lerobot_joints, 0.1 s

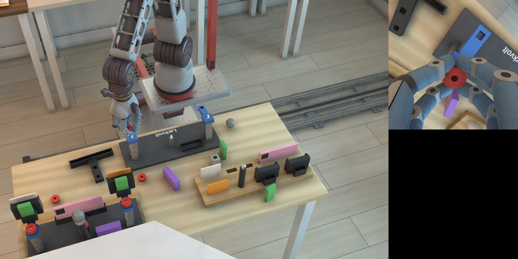R joints 41 6 122 0 52 -168, 626 -266 169, -1 0 -100, -61 79 0, 0, tips 19 -5 147, 18 10 147, -18 10 147, -18 -8 147. Torso joints 272. Base. Camera 1684 -419 1311, -63 23 -74, 35 94 0
{"j1.pos": 40.5, "j2.pos": 6.4, "j3.pos": 121.5, "j4.pos": -0.3, "j5.pos": 52.3, "j6.pos": -167.8, "grip.pos": 0, "thumb_x.pos": 19.0, "thumb_y.pos": -5.1, "thumb_z.pos": 146.8, "index_x.pos": 18.4, "index_y.pos": 10.5, "index_z.pos": 147.1, "middle_x.pos": -18.4, "middle_y.pos": 9.9, "middle_z.pos": 147.1, "ring_x.pos": -18.4, "ring_y.pos": -7.8, "ring_z.pos": 146.8, "t1.pos": 272.4, "forward.pos": 0.0, "left.pos": 0.0, "turn_left.pos": 0.0}

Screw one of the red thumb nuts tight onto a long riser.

{"j1.pos": 39.8, "j2.pos": 6.9, "j3.pos": 123.0, "j4.pos": 0.1, "j5.pos": 50.5, "j6.pos": -167.7, "grip.pos": 0, "thumb_x.pos": 18.0, "thumb_y.pos": 1.3, "thumb_z.pos": 143.8, "index_x.pos": 18.4, "index_y.pos": 0.8, "index_z.pos": 143.4, "middle_x.pos": -18.4, "middle_y.pos": -0.1, "middle_z.pos": 143.0, "ring_x.pos": -18.4, "ring_y.pos": 1.1, "ring_z.pos": 143.3, "t1.pos": 272.4, "forward.pos": 0.0, "left.pos": 0.1, "turn_left.pos": 0.0}
